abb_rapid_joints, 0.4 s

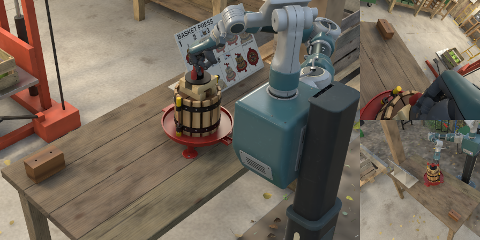R joints 84 65 -66 126 79 -76 34, 468 -146 318, -1 0 -100, 88 47 -1, 0, tips 21 44 80, 17 46 124, 6 43 74, -10 41 66, -22 39 60. Torso joints 651. Base. Camera -572 988 1258, 57 -57 -59, -71 -71 0
MoveAbsJ [84.3,65.0,-66.4,126.1,78.9,-75.6,33.7], vmax, fine, tool0;
g_MoveTo 0.0;
Set_thumb [21.3,44.1,80.4];
Set_index [17.4,46.4,124.1];
Set_middle [5.8,43.3,74.4];
Set_ring [-9.8,40.6,65.9];
Set_little [-22.2,38.9,59.7];
Set_torso [650.7];
Set_base [0.0,0.0,0.0];

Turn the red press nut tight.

MoveAbsJ [87.2,56.4,-70.7,109.0,78.8,-73.1,25.1], vmax, fine, tool0;
Set_thumb [21.3,44.6,81.2];
Set_index [16.9,48.2,125.0];
Set_middle [5.8,43.6,75.0];
Set_ring [-9.8,40.6,65.8];
Set_little [-22.0,39.1,59.9];
Set_torso [644.9];
Set_base [0.1,-0.2,0.0];
